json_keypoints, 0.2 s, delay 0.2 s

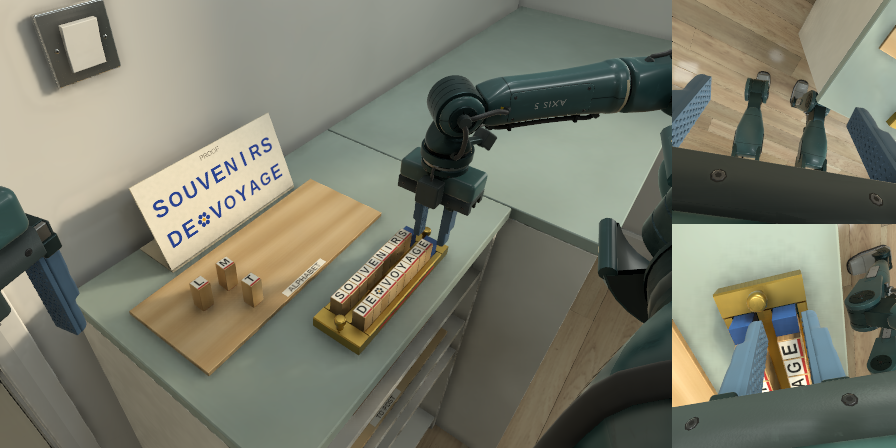R 296 -416 57, -1 0 -100, -97 25 1, 29. L 471 94 284, 0 0 -100, 0 -100 0, 110. Base. Camera 226 162 558, 27 -70 -66, -92 -39 3
{"right": {"points": [296.9, -416.4, 177.0, 319.6, -422.1, 56.8, 271.9, -409.8, 57.3]}, "left": {"points": [471.4, 94.1, 403.6, 471.3, 29.1, 283.6, 471.3, 159.1, 283.6]}, "base": [0.0, 0.0, 0.000]}

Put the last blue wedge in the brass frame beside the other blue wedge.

{"right": {"points": [292.9, -431.2, 266.3, 315.4, -436.8, 146.1, 267.8, -424.5, 146.6]}, "left": {"points": [471.3, 94.1, 403.5, 471.3, 29.1, 283.5, 471.2, 159.1, 283.5]}}
